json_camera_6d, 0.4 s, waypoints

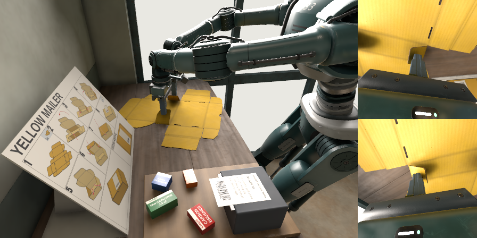R -22 -118 996, 2 85 53, -22 52 -83, 0. L -61 -31 858, 3 85 53, -21 52 -82, 0. Base. Camera 1296, -3 -85 -53
{"right": {"position": [-0.022, -0.118, 0.996], "rotation": [0.976, 0.102, -0.191, -0.216, 0.519, -0.827], "gripper": 0.000}, "left": {"position": [-0.061, -0.031, 0.858], "rotation": [0.977, 0.093, -0.194, -0.213, 0.525, -0.824], "gripper": 0.000}, "base": [0.000, 0.000, 0.000]}

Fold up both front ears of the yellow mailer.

{"right": {"position": [0.016, -0.188, 1.018], "rotation": [0.976, 0.101, -0.192, -0.216, 0.519, -0.827], "gripper": 0.000}, "left": {"position": [-0.049, -0.034, 0.777], "rotation": [0.977, 0.091, -0.194, -0.213, 0.526, -0.824], "gripper": 0.000}, "base": [0.000, 0.000, 0.000]}
